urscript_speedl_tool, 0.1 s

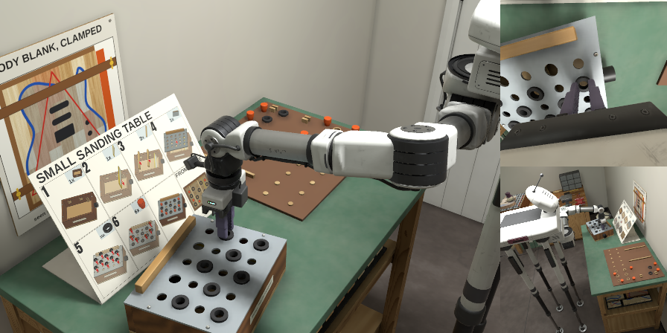R -54 792 923, 0 100 0, 39 1 92, 19. Base. Camera 1758, 0 57 82, 100 0 0

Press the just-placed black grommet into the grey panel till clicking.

speedl(in_tool([-0.001, 0.000, 0.019, 0.00, 0.00, 0.00]), a=5)
rq_move(212)
set_base([0.000, 0.000, 0.00])
